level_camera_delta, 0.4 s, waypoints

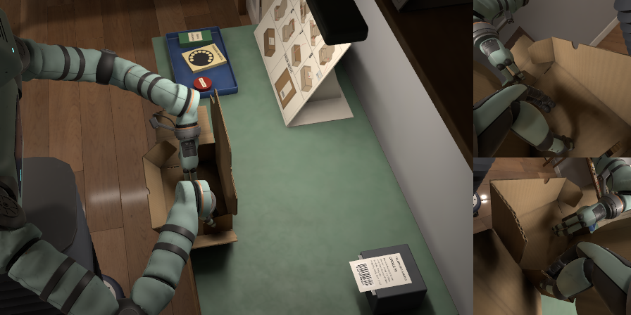R -70 1247 901, 33 94 -8, -16 14 98, 0, tips 13 30 104, 17 39 104, 2 41 104. L -132 1278 1051, 0 100 0, -22 0 97, 54, tips 12 -6 105, 17 -73 106, 3 -73 105. Base. Camera 2095, -1 75 66, 100 1 0

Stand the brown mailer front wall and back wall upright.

R500503499500500501500t502520492i498488493m501494497 L496467498493469506507t500504500i500497500m500497499 B500500500
